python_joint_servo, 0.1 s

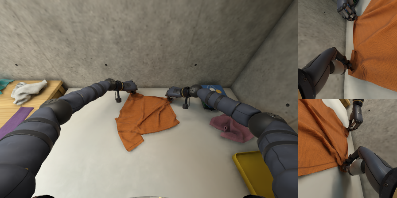R joints 59 34 -78 65 98 -30 -58, 666 -149 33, 30 5 -95, 41 90 17, 0, tips 15 37 125, 21 52 126, 6 51 125, -13 47 122, -27 49 109. L joints 67 21 -89 43 126 -29 -88, 729 115 36, 40 -4 -91, -30 94 -17, 0, tips 11 -49 122, 22 -49 125, 5 -52 128, -13 -47 121, -28 -49 109. Torso joints 719. Base. Head 0 49. Camera 128 0 648, 66 0 -75, 0 -100 0
right.servo_j([1.025, 0.601, -1.358, 1.141, 1.719, -0.520, -1.016])
right.gripper.move(0.000)
right.move_thumb(0.015, 0.037, 0.125)
right.move_index(0.021, 0.052, 0.126)
right.move_middle(0.006, 0.051, 0.125)
right.move_ring(-0.013, 0.047, 0.122)
right.move_little(-0.027, 0.049, 0.109)
left.servo_j([1.163, 0.362, -1.551, 0.745, 2.201, -0.504, -1.529])
left.gripper.move(0.000)
left.move_thumb(0.011, -0.049, 0.122)
left.move_index(0.022, -0.049, 0.125)
left.move_middle(0.005, -0.052, 0.128)
left.move_ring(-0.013, -0.047, 0.121)
left.move_little(-0.028, -0.049, 0.109)
torso.move(0.719)
base.move(0.000, 0.000, 0.000)
head.move(-0.001, 0.850)

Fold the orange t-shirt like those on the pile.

right.servo_j([1.016, 0.634, -1.356, 1.171, 1.710, -0.512, -1.001])
right.move_thumb(0.021, 0.076, 0.104)
right.move_index(0.019, 0.028, 0.115)
right.move_middle(0.005, 0.040, 0.119)
right.move_little(-0.028, 0.049, 0.109)
left.servo_j([1.161, 0.332, -1.547, 0.723, 2.192, -0.509, -1.529])
left.move_thumb(0.019, -0.078, 0.104)
left.move_index(0.018, -0.028, 0.115)
left.move_middle(0.005, -0.036, 0.120)
